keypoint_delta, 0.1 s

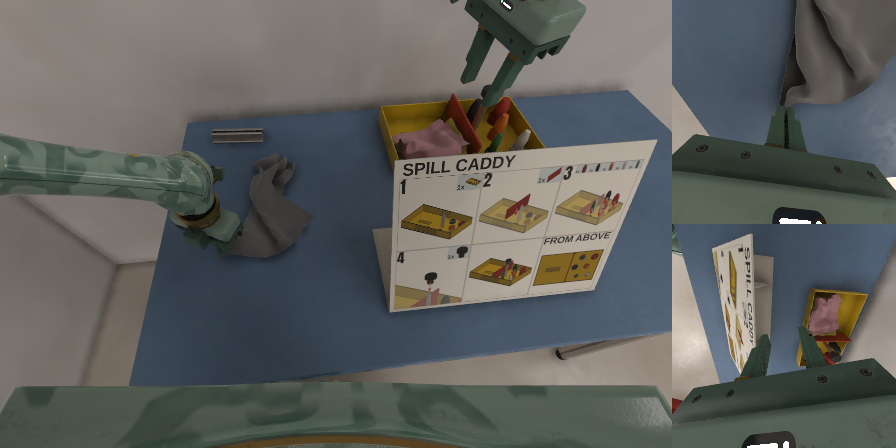R 198 246 384, 0 99 13, -42 -11 90, 39. L -231 553 299, -1 100 1, 94 1 -35, 2. Base. Head 0 57. Camera 596, 0 84 54, 100 0 0

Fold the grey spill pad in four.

R500500501 L500500500496500502505500499 B482537489
